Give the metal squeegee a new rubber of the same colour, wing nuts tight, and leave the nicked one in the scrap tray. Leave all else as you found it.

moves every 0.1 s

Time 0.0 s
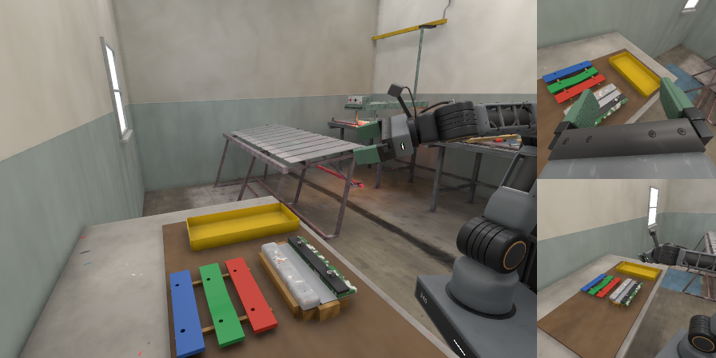C518 R552533417414528542531464588094e675531424

hold
R500498500
R500493500e500493500
R500485500e500484500
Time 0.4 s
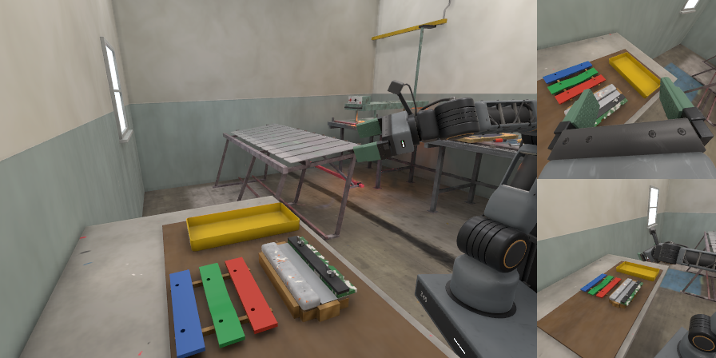C518 R552531417414528542531464588094e675530424

R500479500e500479500
R500475500e499479500
R500475500e499480500
R500478500e500480500
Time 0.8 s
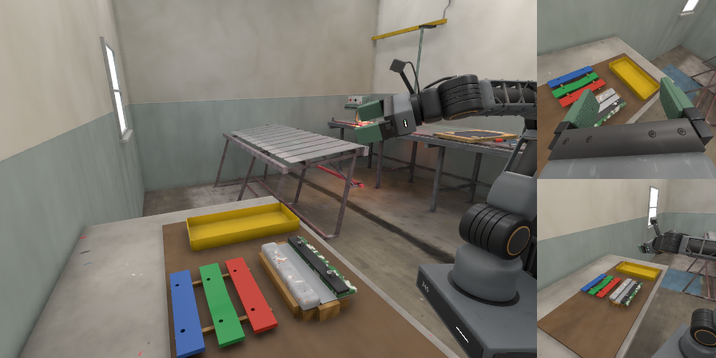C518 R552521417414528542531464588094e674520424

R500481501e500480500
R500481501e500480500
R500481500e500480500
R500480500e500480500
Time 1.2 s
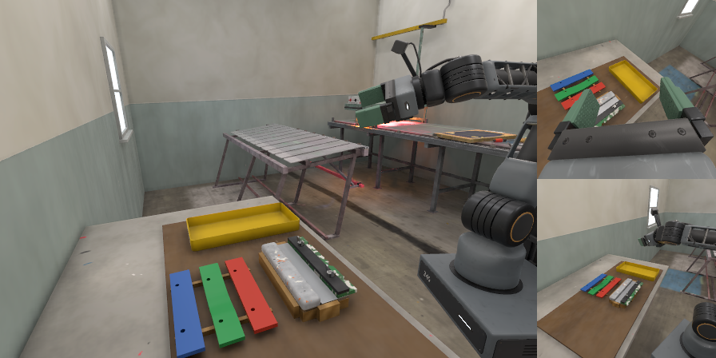C518 R552512417414528542531464588094e675512424

R500480500e500480500
R500480500e500480500
R500481500e500480500
R500485500e501480500
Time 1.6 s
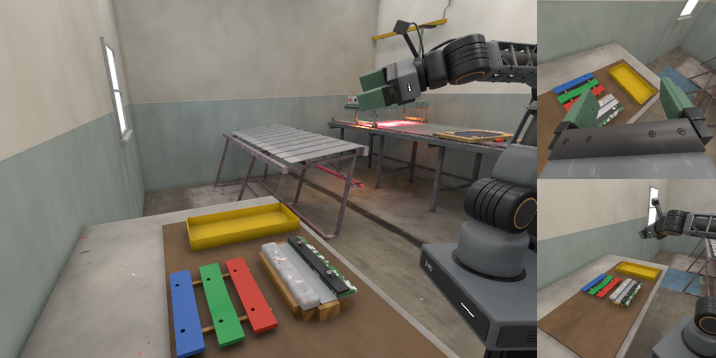C518 R552504417414528542531464588094e675503424

R500492500e501486500
hold
hold
hold
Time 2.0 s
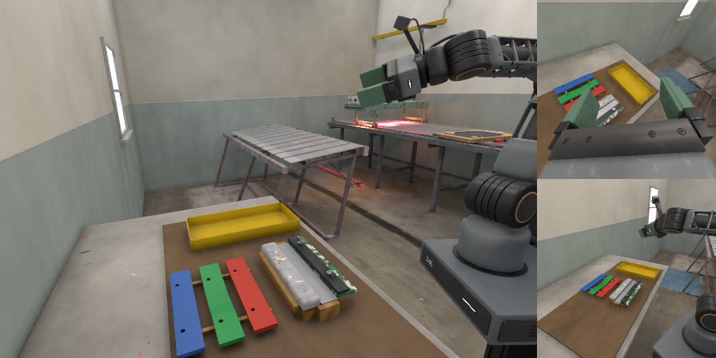C518 R552502417414528542531464588094e675499424

hold
hold
B502500505
B506500517
B511500535
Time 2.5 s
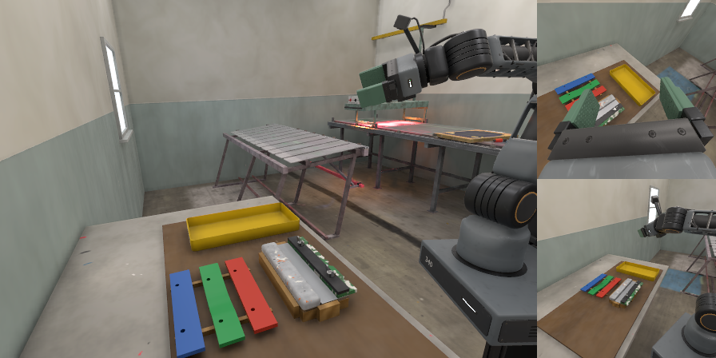C518 R551502416413528540530464588094e673499424

B516501551
R499500499 B520501562
B522501566
B522501566
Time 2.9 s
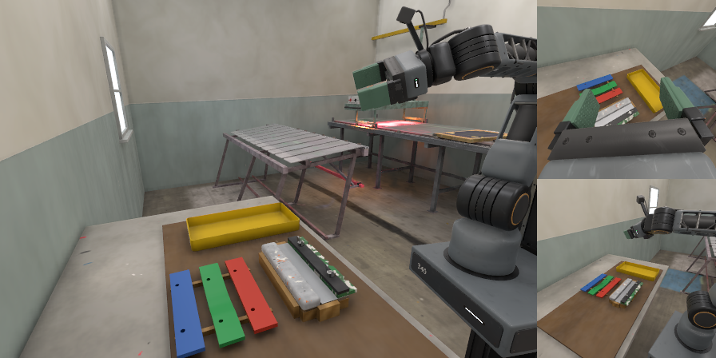C518 R544502396407528525514464592094e663499426

B521501563
B518501555
B514501542
B509501526
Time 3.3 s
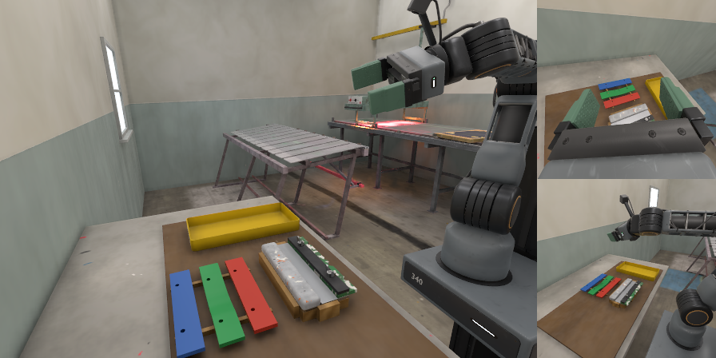C518 R540502377404528509498464593094e652499427

B503500509
hold
R501500502
R500500501
